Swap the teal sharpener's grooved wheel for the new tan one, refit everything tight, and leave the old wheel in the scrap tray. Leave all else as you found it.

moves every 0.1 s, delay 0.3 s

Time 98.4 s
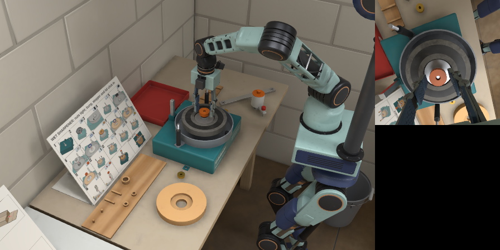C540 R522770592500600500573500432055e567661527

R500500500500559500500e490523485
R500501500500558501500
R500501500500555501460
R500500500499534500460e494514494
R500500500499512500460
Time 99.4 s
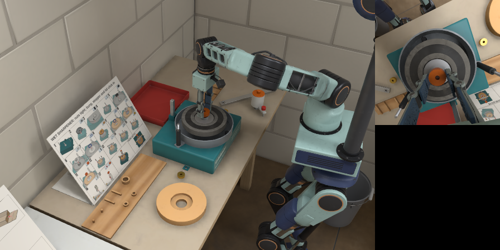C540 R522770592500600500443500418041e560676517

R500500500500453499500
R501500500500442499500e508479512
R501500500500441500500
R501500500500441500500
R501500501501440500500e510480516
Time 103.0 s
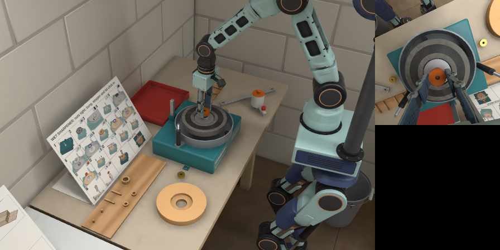C540 R522769592500600500444500417041e584641569

R499500500500505500500
R499500500500525500500
R500500500500547500500
R500500499500558500500
R500500500500559500500
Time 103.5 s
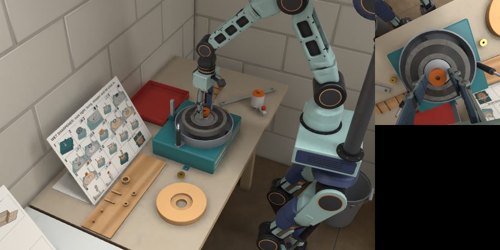C540 R522769592500600500438500421055e583642568

R500500500500560501500e495502485
R500500500500559501500
R500500500500559500500
R500500501499559500500
R499500500499558500500e494504485
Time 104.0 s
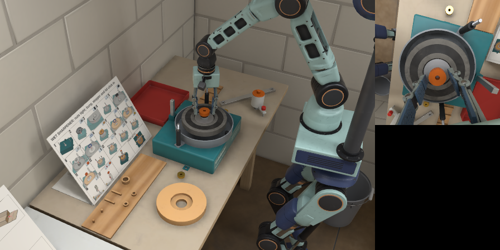C540 R522769592500600500402500518055e581642561

R500500500500559500500
R500500499500559500500
R500501500500560500500
R500500500500560500500e492507481
R500500500500560500500
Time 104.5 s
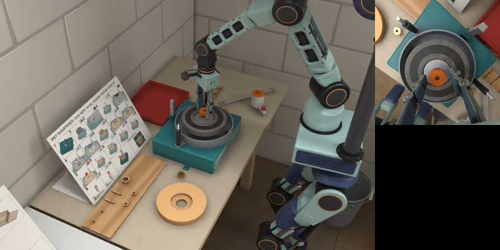C540 R522769592500600500473500596055e578644553

R500500500500559501500
R500501501500559501500e491511479
R500501500500560500500
R499500499500559500500
R500500500500559501500e491515479
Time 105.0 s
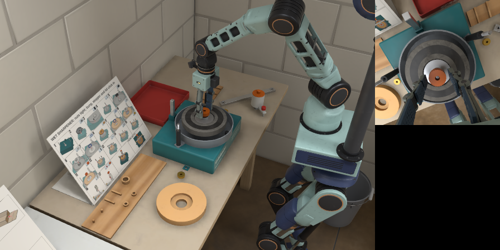C540 R522769592500600500575500566055e574649543

R501500500500558501500
R500500500499560500500
R500500500499558500500e488520480
R500501501500559500500
R500501499500559500500
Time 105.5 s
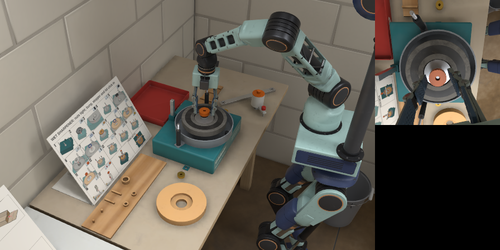C540 R522769592500600500592500461055e569657532

R500500500500559501500
R500500500500559500500e490523482
R500501500500559500500
R499501500500556500460
R500500500500534500460
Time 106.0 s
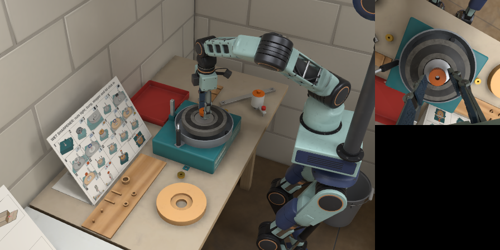C540 R522769592500600500505500400055e563668521

R500500500500512500460
R501500500500502500460
R500500500500500500490
R500500500500499500490
R500500500500495500490
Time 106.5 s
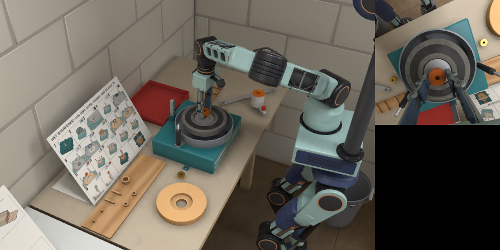C540 R522769592500600500443500418041e561674518

R500500500500475500500e503493504
R501500500500453500500
R501500500500442500500
R501500500500441499500e508479515
R501500500500441499500
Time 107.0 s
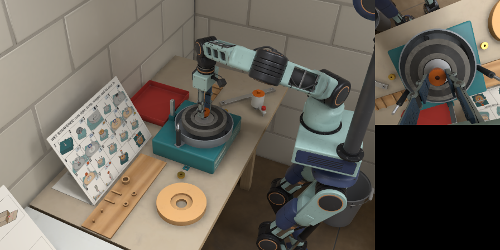C540 R522769592500600500466500406040e563670520

R501500501500441500500
R501500501500441500500e510481518
R500500501500440500500
R500500501500441499500
R500500501501440499500
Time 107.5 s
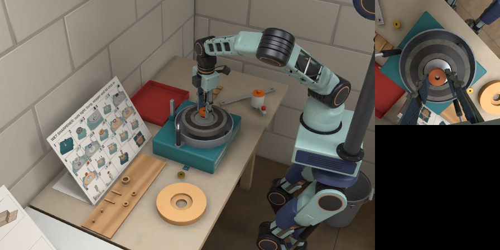C540 R522769592500600500570500428040e568659529

R500500501500441500500e509486520
R500500501500441499500
R500500501500440499500
R500500501500440500500
R499500501501440499500
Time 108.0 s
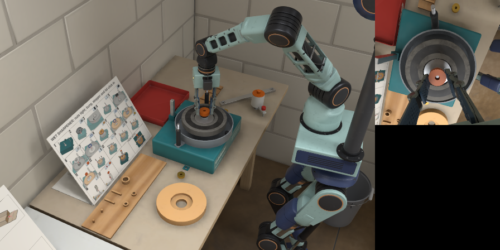C540 R522769592500600500595500532040e573650541

R499500501501440499500e506494516
R499500501501440500500
R499500501501440500500
R499500501501440500500
R499500500501440500500e506495513
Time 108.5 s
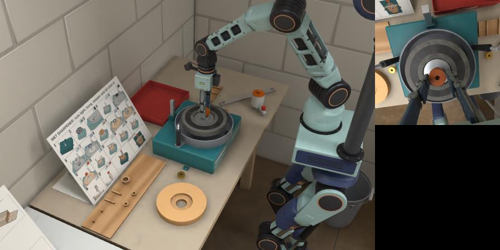C540 R522769592500600500512500599040e578645552

R500500500501441500500
R500500500501440500500
R500500500500441501500e506497512
R500500500500440501500
R500500500501440500500
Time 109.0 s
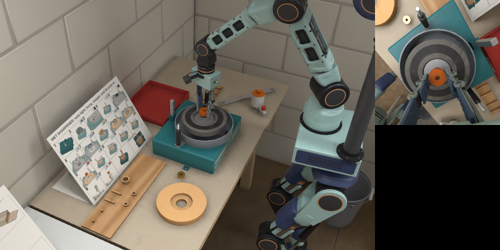C540 R522769592501600500416500554040e581643561

R500500500500441500500
R500500500500441500500
R500500500500445500500
R501500500500466500500e502499504
R501500500500487500500
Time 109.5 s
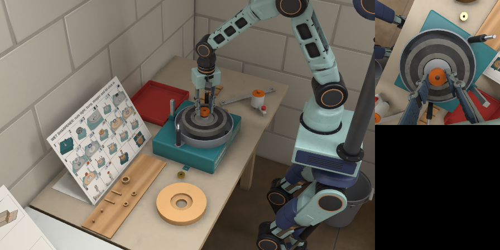C540 R522769592500600500415500447040e583642568

hold
hold
R501500500500501500514
hold
R501500500500500500500
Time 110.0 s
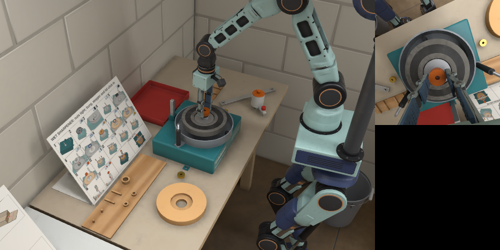C540 R522769592500600500444500417040e584641569

hold
R499500500500504500500
R499500500500525500500
R500500500500547500500
R500500500500558500500
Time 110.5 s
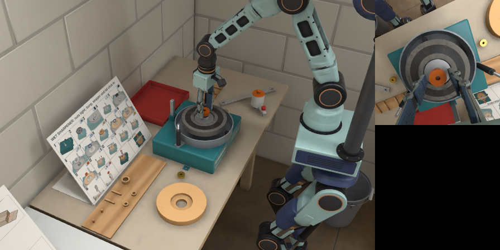C540 R522769592500600500442500418055e584641569

R500500500500560500500
R499500500500560500500e495502485
R499500500499560501500
R500500500500560501500
R501500500500559500500e494503484
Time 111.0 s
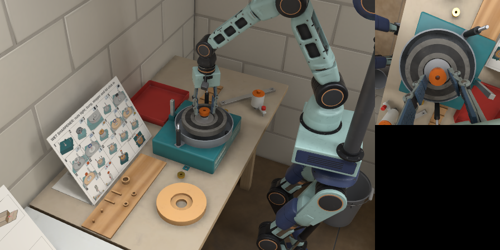C540 R522769592500600500400500505054e582642563

R500500499499560500500
R499500500500559500500
R500500501500559500500
R500500500500559500500e493507482
R500500500500560500500
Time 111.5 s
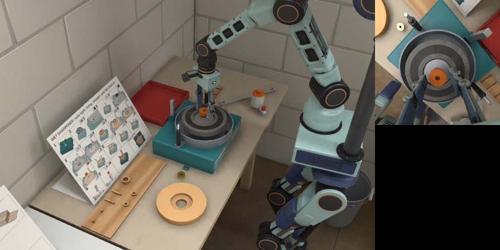C540 R522769592500600500463500593054e579644555

R500501499500559500500
R500501500500559501500e492509480
R500500500500558501500
R500500500499559500500
R500500500499560500500e489514478
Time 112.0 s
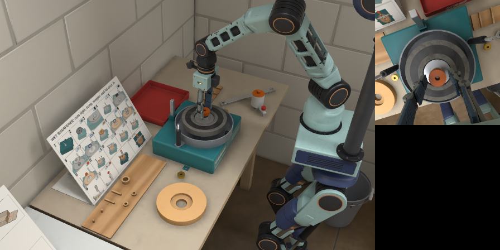C540 R522769592500600500567500574055e575648545

R500500500500559500500
R500500499500560500500
R500501500500559501500
R500501501500558501500e489519478
R500500500500559500500
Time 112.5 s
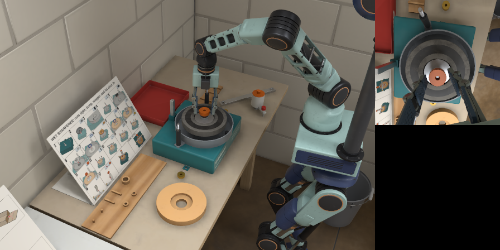C540 R522769592500600500596500471054e570655534

R500500500500560500500
R500501500500559500500
R500501500500560500500e490524483
R499500500500559500500
R500500500500556501460e491523486
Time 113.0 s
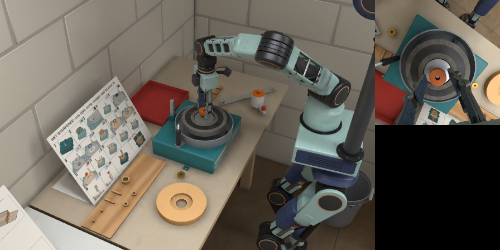C540 R522769592500600500516500401054e565666523

R501500500500534501460
R500501500500513500460
R500500500500501500460
R500500500500499500490
R500500500500500500490
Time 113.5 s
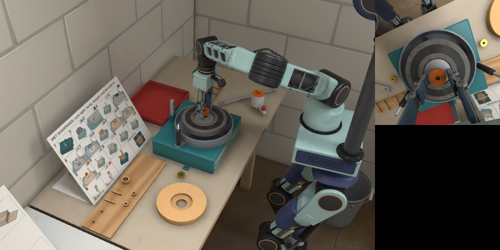C540 R522769592500600500443500418041e561675517

R500500500500496500490
R500500500500475500500
R500500501500452499500
R500500501500442499500e508480514
R500500500500441500500
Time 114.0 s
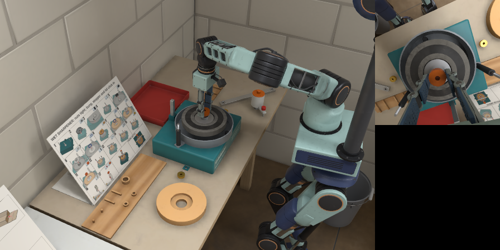C540 R522769592500600500457500410040e562672518

R500500500500441500500
R500500500500441500500e509480517
R500500500500440500500
R500500500500441500500
R500500500500441500500
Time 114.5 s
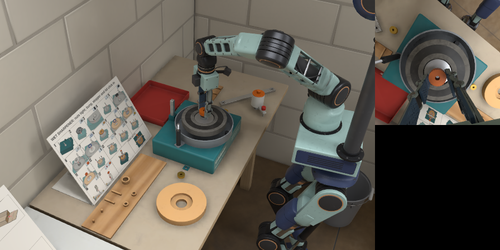C540 R522769592500600500562500422040e567661527

R500500500500440500500e510484520
R500500500500440500500
R500500500500441499500
R500500500500440499500
R500500500501441499500
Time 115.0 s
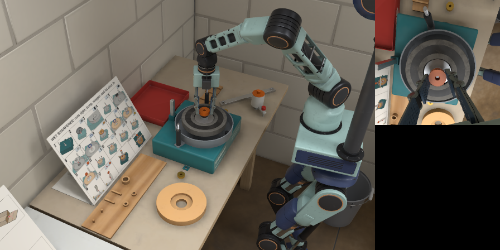C540 R522769592500600500598500521040e573651538

R500500500501440499500e507492517
R500500500501440499500
R500500500501441499500
R500500500501440499500e506495515
R500500500501440500500
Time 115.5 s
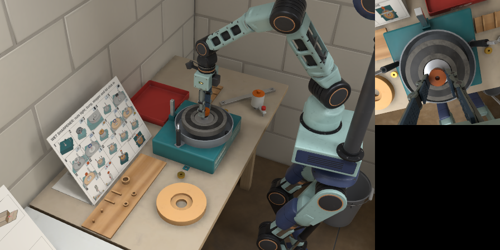C540 R522769592500600500524500597040e577645550

R500500500501440500500
R500500500501440500500e505496512
R500500500501441500500
R500499500501441500500
R500499500500441500500
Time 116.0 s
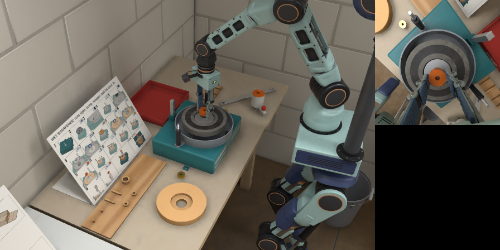C540 R522769592500600500422500563040e580643559

R500498500500440500500
R500497500500441500500e506498510
R500497500500441500500
R500496500500443500500
R500498501500465500500
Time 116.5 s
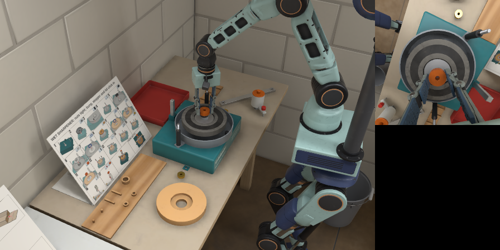C540 R522769592500600500409500458040e583641566

R500500501
hold
R500500500500500500500
hold
R500498499
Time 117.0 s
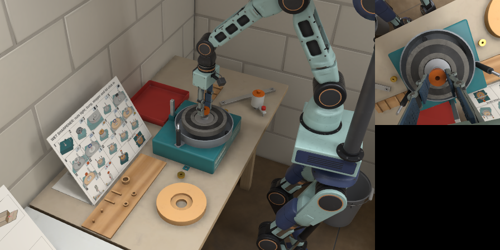C540 R522768592500600500444500417040e585641569

R501486499
R501475495500502500500
R504477482500508500500
R507487467500515499500
R509503453500523499500
R511517445499530500500
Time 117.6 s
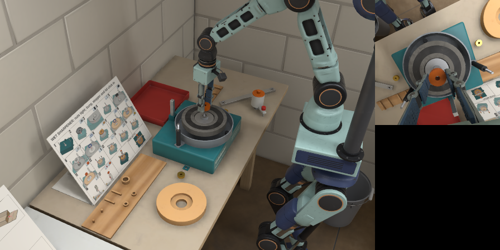C540 R523760589499600500440500420040e590638567

R511525443499534500500
R511528444499535500500e492503476
R511532445499535500500
R511536446499536500500
R510540451499535501500
